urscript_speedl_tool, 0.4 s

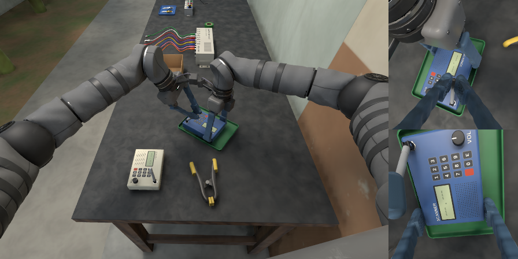R 81 588 498, -5 100 -7, 58 9 81, 99. L 5 513 504, 52 85 5, -40 29 -87, 5. Camera 622, 0 77 64, 100 0 0

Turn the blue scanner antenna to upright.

speedl(in_tool([0.000, 0.000, 0.000, 0.00, 0.00, 0.00]), a=5) # right
rq_move(71) # right
speedl(in_tool([-0.058, -0.027, -0.057, 0.03, -0.23, -0.07]), a=5) # left
rq_move(243) # left
